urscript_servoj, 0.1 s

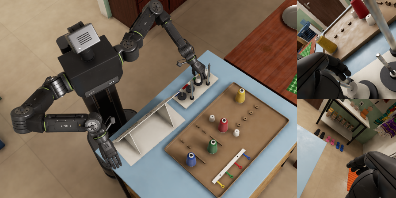R joints 130 38 -115 108 84 -67 72, 534 -117 396, 0 0 -100, 100 0 0, 81, tips 13 -10 103, 18 89 104, 3 90 105, -11 90 102, -24 88 86. L joints 86 131 -125 116 48 -19 32, 204 559 86, 0 3 -100, -93 -37 -1, 42, tips 12 -12 105, 20 -66 106, 6 -67 105, -8 -34 55, -18 -33 50. Torso joints 741. Base. Camera 1179 -143 1763, -51 18 -84, 49 86 -11
servoj([2.2614, 0.6547, -2.0035, 1.8931, 1.4717, -1.1770, 1.2515]) # right
rq_move(0) # right
set_thumb([0.013, -0.010, 0.103]) # right
set_index([0.018, 0.089, 0.104]) # right
set_middle([0.003, 0.090, 0.105]) # right
set_ring([-0.011, 0.090, 0.102]) # right
set_little([-0.024, 0.088, 0.086]) # right
servoj([1.4925, 2.2894, -2.1883, 2.0255, 0.8365, -0.3296, 0.5645]) # left
rq_move(123) # left
set_thumb([0.012, -0.012, 0.105]) # left
set_index([0.020, -0.066, 0.106]) # left
set_middle([0.006, -0.067, 0.105]) # left
set_ring([-0.008, -0.034, 0.055]) # left
set_little([-0.018, -0.033, 0.050]) # left
set_torso([0.741])
set_base([0.000, 0.000, 0.0000])

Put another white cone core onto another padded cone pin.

servoj([2.2611, 0.6562, -2.0045, 1.8950, 1.4704, -1.1758, 1.2524]) # right
servoj([1.2971, 2.3379, -1.9613, 2.1451, 1.0161, -0.3512, 0.4872]) # left
set_thumb([0.013, -0.012, 0.105]) # left
set_index([0.020, -0.067, 0.106]) # left
set_base([0.000, 0.000, 0.0003])
